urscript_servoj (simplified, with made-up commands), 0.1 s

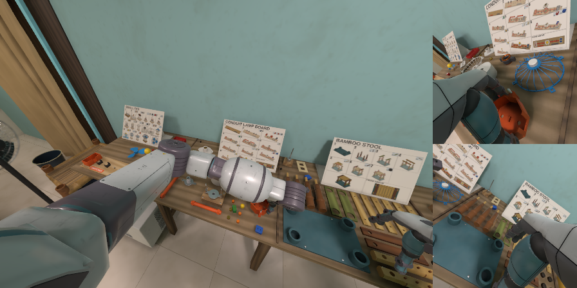R joints 78 93 -87 131 47 -49 55, 489 -429 1020, 0 -1 -100, 100 0 0, 119, tips 21 -14 152, 30 130 154, 6 130 154. L joints 78 17 -98 102 42 -108 137, 584 -45 886, 0 -1 -100, -64 -76 0, 84, tips 22 -7 153, 34 -112 155, 9 -111 155. Torso joints 556. Base. Camera 128 30 1550, 76 27 -60, 34 -94 0
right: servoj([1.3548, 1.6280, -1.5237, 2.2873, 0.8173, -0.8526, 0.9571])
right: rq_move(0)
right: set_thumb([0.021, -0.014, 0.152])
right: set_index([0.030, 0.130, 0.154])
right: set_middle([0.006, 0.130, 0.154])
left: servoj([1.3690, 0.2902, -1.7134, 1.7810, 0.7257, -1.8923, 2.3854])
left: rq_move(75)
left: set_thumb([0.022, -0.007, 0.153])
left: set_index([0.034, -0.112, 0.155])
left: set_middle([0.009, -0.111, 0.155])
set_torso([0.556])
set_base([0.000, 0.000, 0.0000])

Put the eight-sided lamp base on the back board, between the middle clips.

right: servoj([1.3542, 1.6277, -1.5243, 2.2879, 0.8157, -0.8532, 0.9584])
right: set_middle([0.006, 0.130, 0.155])
left: servoj([1.4925, 0.3042, -1.7696, 1.8400, 0.8460, -1.8730, 2.4303])
left: rq_move(107)
left: set_thumb([0.023, -0.039, 0.150])
left: set_index([0.033, -0.096, 0.155])
left: set_middle([0.008, -0.095, 0.152])
